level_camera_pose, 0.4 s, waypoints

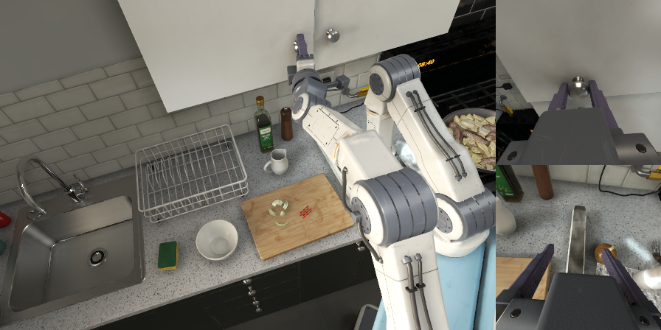R 239 960 767, -20 67 72, 96 0 27, 80. L 74 472 743, 1 0 100, 0 -100 0, 34. Camera 1088, -10 78 61, 99 13 0
R560740442480567572596500527080 L518618436501500600500400500034

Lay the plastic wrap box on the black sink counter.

L518618437500501600500400501028
